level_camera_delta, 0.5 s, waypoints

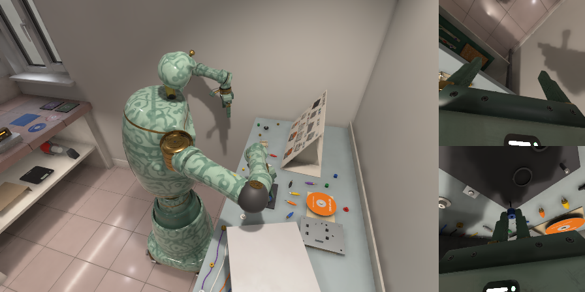R 171 807 634, 28 91 -32, 74 0 67, 15. L 4 723 1230, 1 100 0, -21 0 98, 110. Base. Camera 857, -3 63 78, 100 5 0

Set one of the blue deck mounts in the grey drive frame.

R500509500500500500495 L500500500500500501500 B500500499
